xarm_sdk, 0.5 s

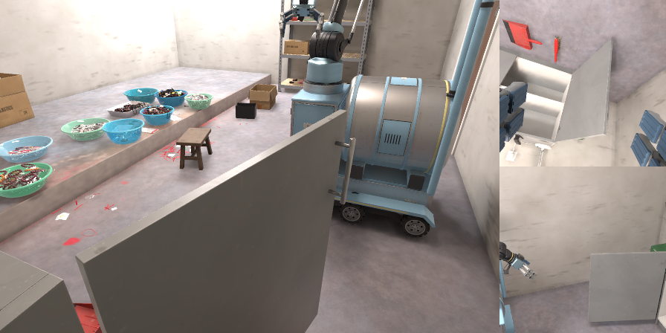R 285 402 899, -9 66 -74, -99 -14 -1, 120. Camera -42 1594 986, 36 -81 -46, -91 -40 -1
arm.set_servo_cartesian([285.4, 401.6, 899.5, -179.2, 42.1, -81.4])
arm.set_gripper_position(849)

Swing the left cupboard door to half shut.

arm.set_servo_cartesian([231.7, 514.3, 892.7, -153.2, 28.6, -41.5])
arm.set_gripper_position(791)
